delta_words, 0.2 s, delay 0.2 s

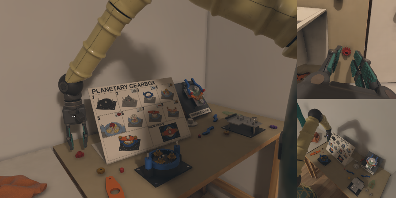R -290 368 754, -1 100 1, -94 0 -33, 38. Base. Camera 431, -1 26 97, 100 3 0

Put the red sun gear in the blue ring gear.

R down 22 close 12 B500500500
